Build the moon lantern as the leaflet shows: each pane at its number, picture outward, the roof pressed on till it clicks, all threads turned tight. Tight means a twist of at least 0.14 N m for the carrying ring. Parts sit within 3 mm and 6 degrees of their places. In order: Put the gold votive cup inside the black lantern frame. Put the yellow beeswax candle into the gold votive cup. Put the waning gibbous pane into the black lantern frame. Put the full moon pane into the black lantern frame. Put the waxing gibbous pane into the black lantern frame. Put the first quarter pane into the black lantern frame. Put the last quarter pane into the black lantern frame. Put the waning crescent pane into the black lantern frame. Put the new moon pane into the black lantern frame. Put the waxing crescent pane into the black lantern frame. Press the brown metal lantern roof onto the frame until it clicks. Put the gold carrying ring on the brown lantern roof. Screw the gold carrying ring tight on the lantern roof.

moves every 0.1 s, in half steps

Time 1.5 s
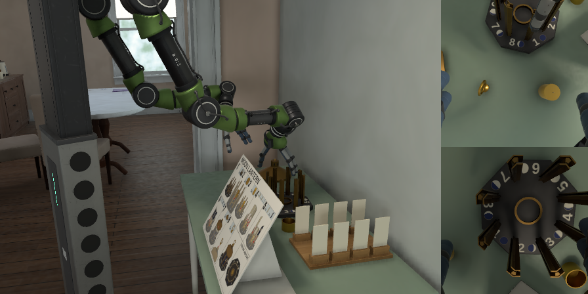C517 R551629607509599513581500442126t500425646i512574647m488574647e481561555 L516615640537589475445500417126t500575645i512426647m488426647e422561643

R498498500t500501500i500499500m500499500 L498498500t500499500i500501500m500501500
R496488487500506498500t500509500i500491500m500491500 L489502516502498498500t500491500i500509500m500509500
R495474464501514494500t500512500i500488500m500488500 L476508540505494497500t500488500i500512500m500512500
R488468435500526492500t500511500i500489500m500489500 L458514569507488495500t500489500i500511500m500511500
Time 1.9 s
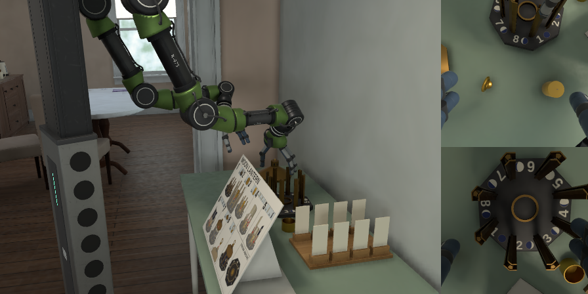C517 R551627604511599513578499438112t500435646i512564647m488564647e480562554 L514616644538589477446501416113t500566646i512436647m488436647e421561643

R481470407500536490500t500510499i500490499m500490499 L448518592511484494500t500489500i500511500m500511500
R477480388497544493500t500511500i500489500m500489500 L441520607515480495500t500489500i500511500m500511500
R476492379496548497500t500511500i500489500m500489500 L440520613519478496500t500489500i500511500m500511500
R486512379493542503500t500512500i500488500m500488500 L441520617521476498500t500489500i500511500m500511500
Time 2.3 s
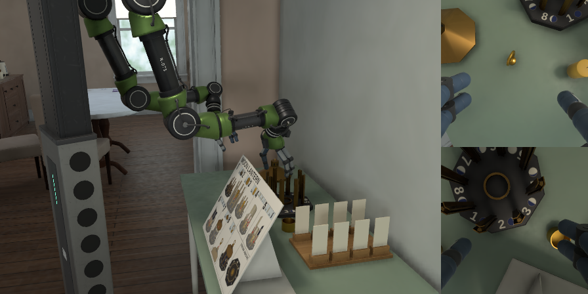C517 R548624586517598508561496421087t500447646i512551647m488551647e467567545 L505619661543590489456510411087t500553646i512448647m488448647e412564644

R499534386494532511500t500511500i500489500m500489500 L443520617522476500500t500489500i500511500m500511500
R514558395493520515500t500500499i500500499m500500499 L445518618524476503500t500489500i500511500m500511500
R524578407495508515500t500511499i500492499m500492499 L445516618526478503500t500496500i500503500m500503500
R529590420497498514500t500504500i500496500m500496500 L445514618526478503500t500483498i500513499m500513499
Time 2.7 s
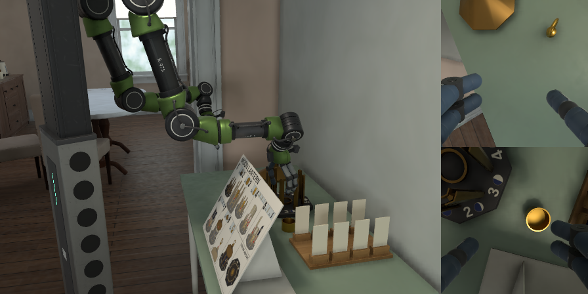C517 R550632571511599504552497415075t500454645i512545646m488545646e467567542 L497622679543590504467520408067t500543646i512458647m488458647e407566645

R527600432498494510500t500505500i500495500m500495500 L445512618526480505500t500497500i500502500m500502500
R520596447499492506500t500513499i500490500m500490500 L443508617523480506500t500483497i500514498m500514498
R511588463499494504500t500501500i500499500m500499500 L445506618523482506500t500504500i500498500m500498500
R506564479t500498500 L443506617522482504500
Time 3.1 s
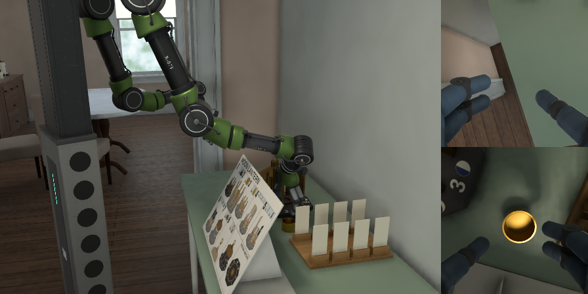C517 R554650561506600504556500417056t500464645i512537646m488537646e479564540 L487624701538590523477533408049t500533645i512466646m488466646e404566648

L443506617520482504500
R499512496 L441504619516484503500
L441502619514486503500i500499500m500499500
L445502610510488502500
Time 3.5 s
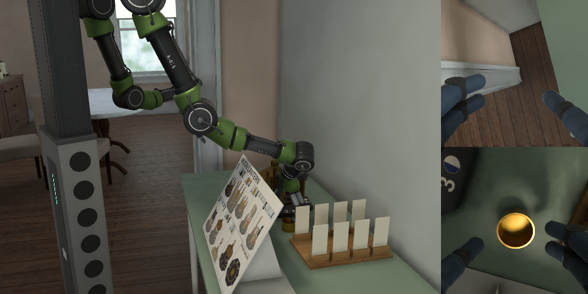C517 R554653560506600504556500417063t500459645i512539646m488539646e482563540 L477625721534588534485541410059t500538645i512462646m488462646e404565653

L451502595508490501500
L463500566506492501500
L479498537
hold
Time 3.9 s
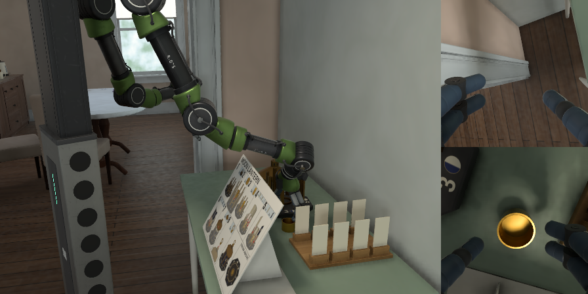C517 R554653560506600504556500417063t500459645i512540646m488540646e482563540 L472626732533587537488543411059t500538645i512462646m488462646e404564658

hold
hold
hold
hold
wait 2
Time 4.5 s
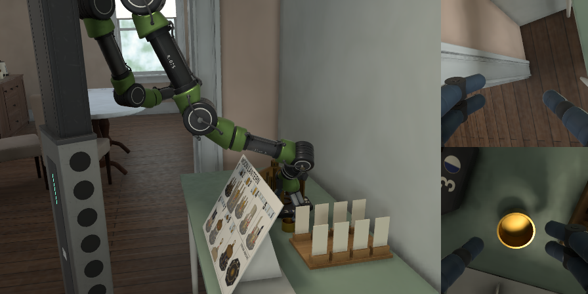C517 R554653560506600504556500417063t500459645i512540646m488540646e482563540 L472625732532587538488543411059t500538645i512462646m488462646e404564658

R498516500t500505500i500495500m500495500 L496498497
R500532500
R500544500t500505500i500495500m500495500
R500544500500500498500t500505500i500495500m500495500 L498498500
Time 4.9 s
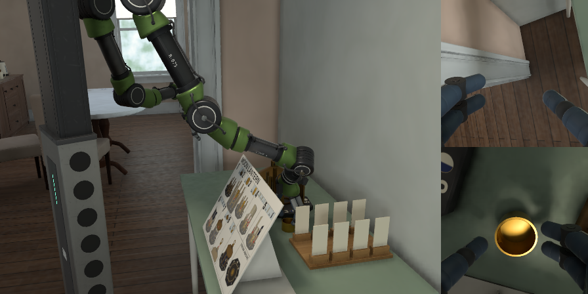C517 R554658560505600504556500417054t500464645i512535646m488535646e485561540 L472625732532587538488543411059t500538645i512462646m488462646e404564657

R498532500t500505500i500495500m500495500
Rt500505500i500495500m500495500
Rt500505500i500495500m500495500
Rt500505500i500495500m500495500
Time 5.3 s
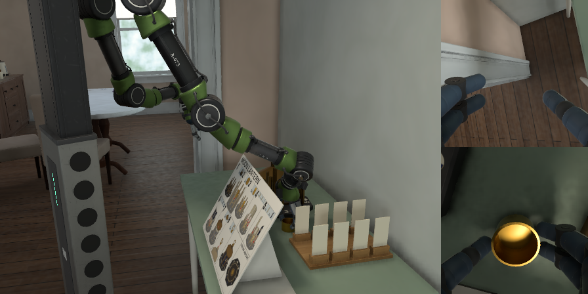C517 R555662560506600504556500417044t500469645i512530646m488530646e487560540 L472625732532587538488543411059t500538645i512462646m488462646e404564658

Rt500501500i500495500m500495500
R498494498t500503500i500498500m500498500
R498476500t500507498i500496499m500496499
R498450500t500512497i500493498m500493498
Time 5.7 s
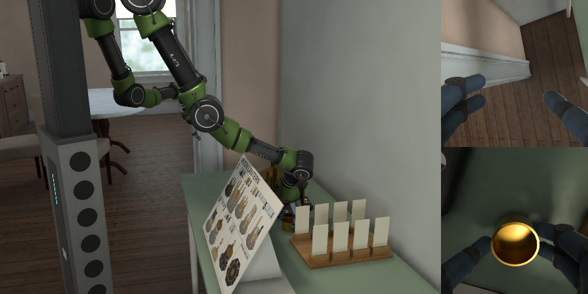C517 R555660560506600504556500417042t500470645i512529647m488529647e487560540 L472625732532587538488543411059t500538645i512462646m488462646e404564658

R497418504502500500500
R496392509504502499500t500511497i500491498m500491498
R500376520507506497500
R505370529509510494500
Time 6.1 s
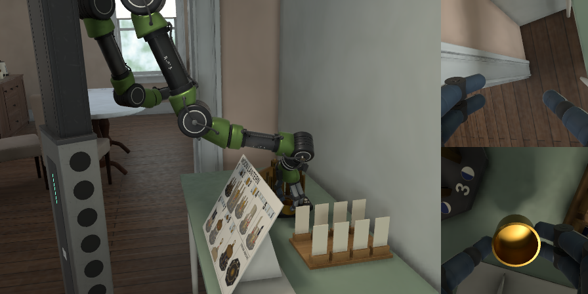C517 R555643562508600506554501416040t500471645i512529647m488529647e478564540 L472625732532587538488543411059t500538645i512462646m488462646e404564658

R516372544506516491500
R528380556500520490500
R532394577496526489500
R532412598494532491500
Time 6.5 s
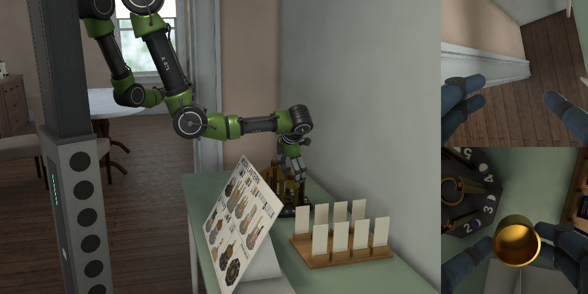C517 R559624572514599505544498410040t500471645i512529647m488529647e473566542 L472625732532587538488543411059t500538645i512462646m488462646e404564658

R521438616495538495500
R510462628496542501500
R497490632501544506500
R487510630504542511500
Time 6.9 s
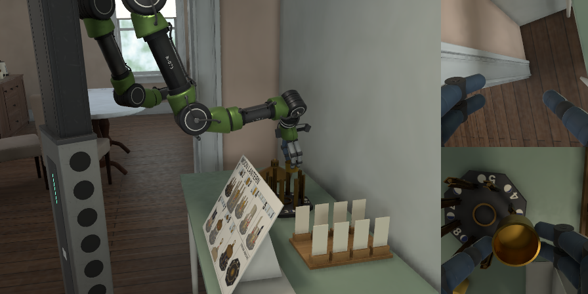C517 R561618593513599499521496402040t500471645i512529647m488529647e475565548 L472625732532587538488543411059t500538645i512462646m488462646e404564658

R483528611506536511500
R484534586506528509500
R488528553507516507500
R493516525506508503500
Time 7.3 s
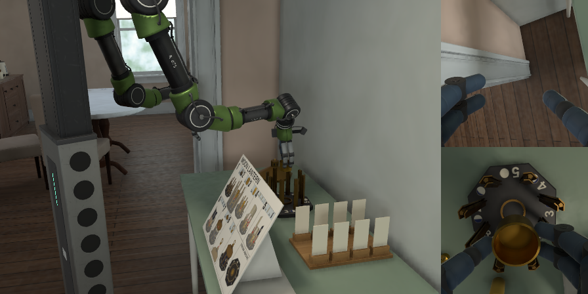C517 R559623607507600500506499400040t500471645i512529647m488529647e477563553 L472625732532587538488543411059t500538645i512462646m488462646e404564657

hold
hold
hold
hold
hold
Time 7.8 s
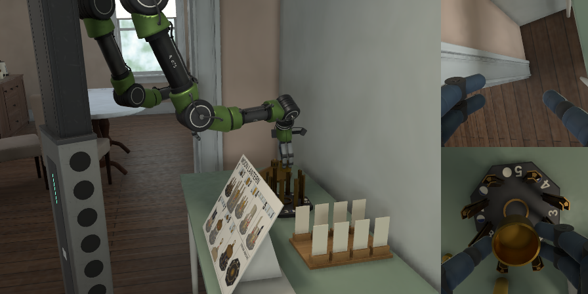C517 R559624607507600501506500400040t500471645i512529647m488529647e477563553 L471625732532587538488543411059t500538645i512462646m488462646e404564657

R500524498496500501500
R500552498
R500586498496500501500
R498608498
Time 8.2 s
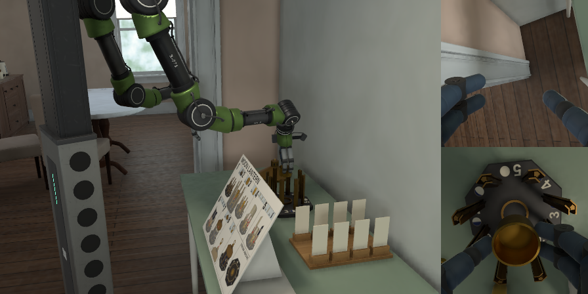C517 R559631607507600499506498400040t500471645i512529647m488529647e478563554 L471625732532587538488543411059t500538645i512462646m488462646e404564657

R498618498
R498614498
R496592497
R496566497
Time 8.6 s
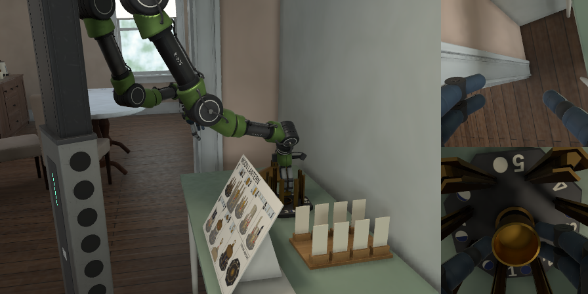C517 R559650607506600498506498400040t500471645i512529647m488529647e484560557 L472625732532587538488543411059t500538645i512462646m488462646e404564657

R498544498
R496530497500500500500
R498516498
hold
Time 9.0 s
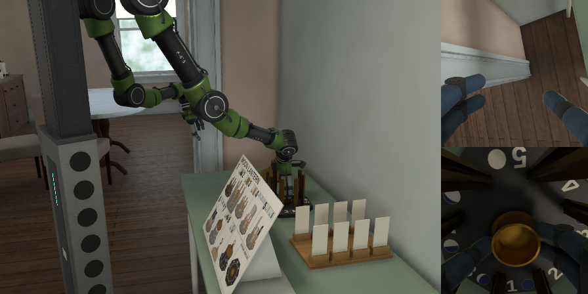C517 R559656607506600498506498400040t500471645i512528646m488529647e488557559 L471625732532587538488543411059t500538645i512462646m488462646e404564657

hold
hold
hold
hold
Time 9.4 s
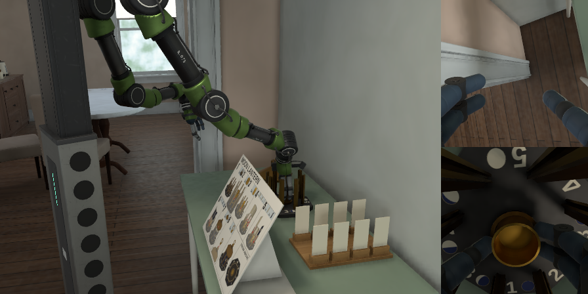C517 R559657607506600498506498400040t500471645i512528646m488529647e488557559 L472625732532587538488543411059t500538645i512462646m488462646e404564657

Rt500505499i500496499m500495499
R498496500t500499500i500499500m500499500
Rt500498500i500502500m500502500
R498490500t500498500i500503500m500503500
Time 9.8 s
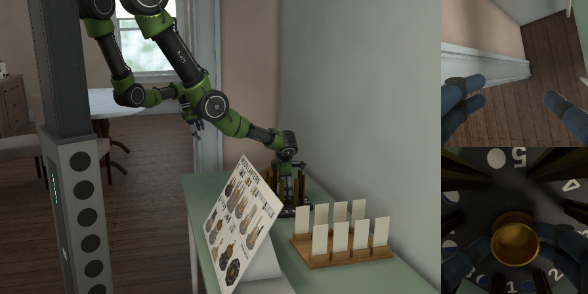C517 R559657607506600498506498400044t500469645i512530647m488530647e488557559 L472625732532587538488543411059t500538645i512462646m488462646e404564657

R500464500t500497500i500504500m500504500
R498432500t500495500i500506500m500505500
R498400498
R496382497m500503500
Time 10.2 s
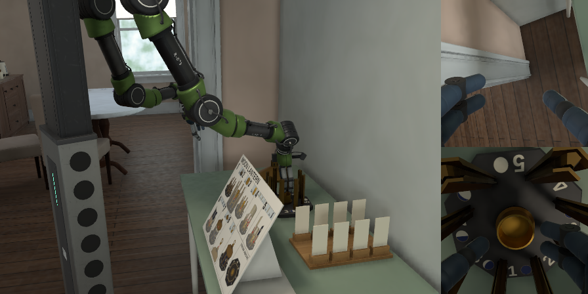C517 R559645607506600498506498400053t500464645i512535647m488535647e483560556 L472625732532587538488543411059t500538645i512462646m488462646e404564657

R496374497
R490378498498498498500
R456404506494484487500t500499501
R414438514489466473500
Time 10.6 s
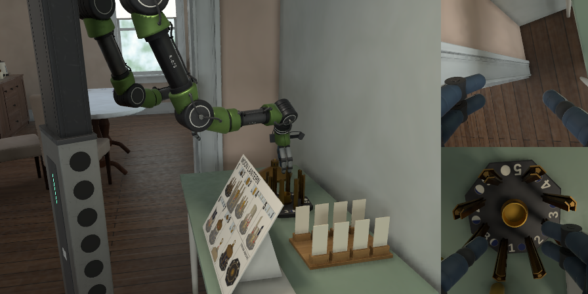C517 R556627608511599497510496401055t500463645i512536647m488535647e476564554 L472625732532587538488543411059t500538645i512462646m488462646e404564657

R376472519490448466500
R359492522493436464500
R355508521500428469500
R357520524504422476500
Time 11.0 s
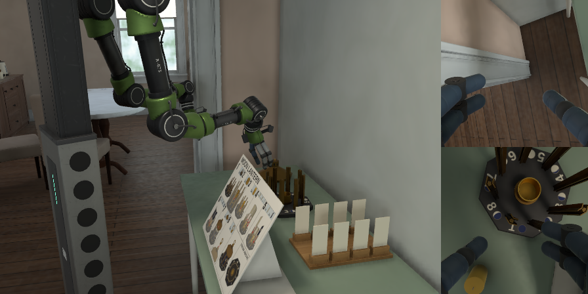C517 R534626611531595502543488411056t500463646i512536647m488535647e456569546 L471625732532587538488543411059t500538645i512462646m488462646e404564657

R363532527510418490500
R370542528512418500500
R381558528510420512500
R393574527506428520500
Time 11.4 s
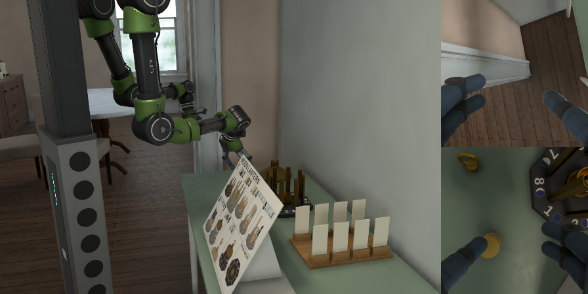C517 R513633616526594520579492439056t500463646i512536647m488535647e446570539 L471625732532587538488543411059t500538645i512462646m488462646e404564658

R419582519504446521500
R445580512501466516500
R471556505500482510500
R486530499
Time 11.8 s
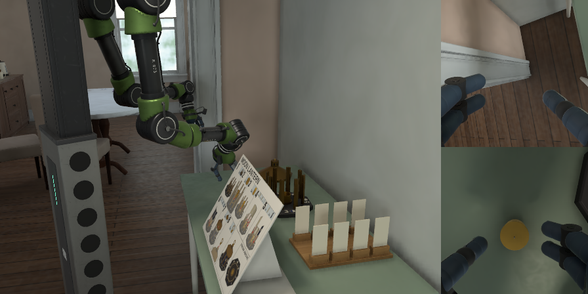C517 R504645619513596525590499456056t500463646i512536647m488535647e449570542 L472625732532587538488543411059t500538645i512462646m488462646e404564658

hold
hold
hold
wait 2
R500522500t500505500i500496500m500496500
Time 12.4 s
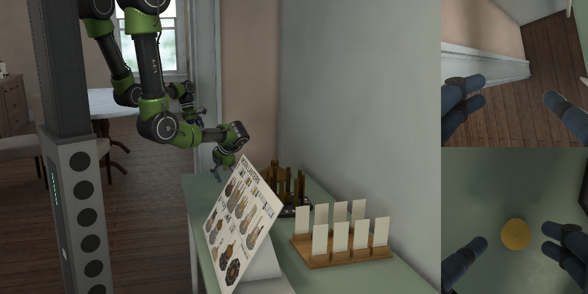C517 R503646619512596525590500456056t500463646i512536647m488535647e449570542 L471625732532587538488543411059t500538645i512462646m488462646e404564658

R500544500i500495500m500495500
R500562500t500505500i500495500m500495500
R498560498t500506500i500495500m500495500
R498544498t500506500i500495500m500495500
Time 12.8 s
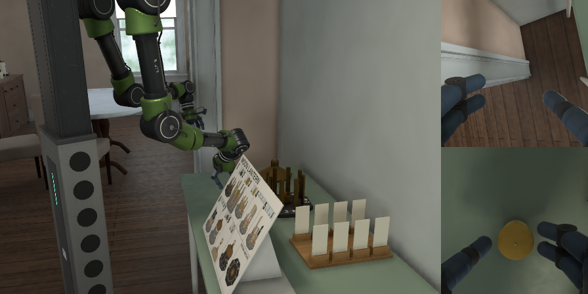C517 R504654619512596525590500456045t500469646i512531647m488531647e452569544 L471625732532587538488543411059t500538645i512462646m488462646e404564658

Rt500506500i500495500m500495500
R498506498500502500500t500506500i500495500m500495500
R498500498t500506500i500495500m500495500
Rt500501500i500495500m500499500
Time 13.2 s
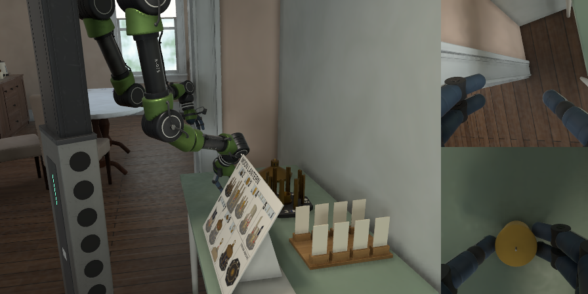C517 R504657619512596525590500456035t500474646i512526647m488526647e452569545 L471625732532587538488543411059t500538645i512462646m488462646e404564658

R498496498t500503499i500499500m500498500
R498476498t500508498i500496499m500495499
R500450498t500513496i500493498m500491498
R507414497500502498500t500515495i500490497m500488497
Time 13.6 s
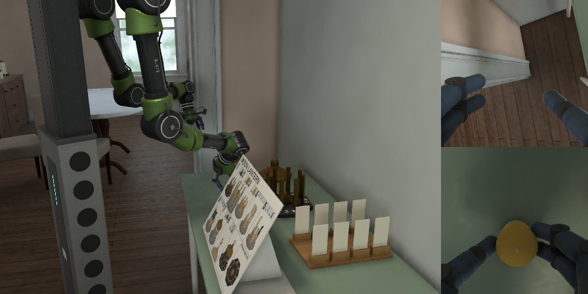C517 R504654619512596525590500456033t500476646i512525647m488526647e451570544 L472625732532587538488543411059t500538645i512462646m488462646e404564658

R513388494501508496500m500488496
R526372491501518494500i500488496m500487496
R541368487501526492500
R562374485503534494500i500489497
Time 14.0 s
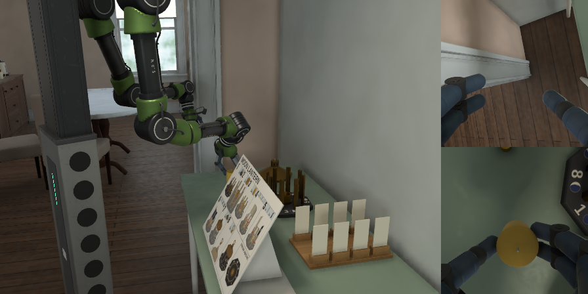C517 R508635618517596524586498449032t500477645i512525646m488526647e447570540 L471625732532587538488543411059t500538645i512462646m488462646e404564658

R580384485505538497500
R601402483506536501500
R616420479506530503500
R629446474503520505500
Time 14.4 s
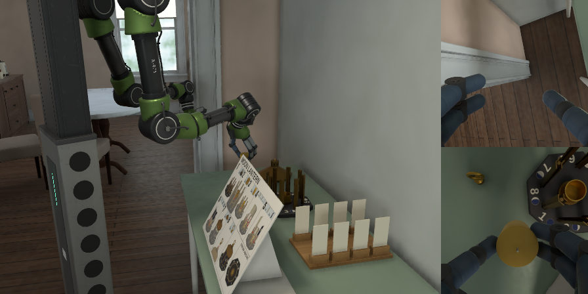C517 R523618615522595523574499432032t500477645i512525646m488526647e452570543 L471625732532587538488543411059t500538645i512462646m488462646e404564658

R636466469501512506500
R639488463499502506500
R636504461497496504500
R619520464496490501500
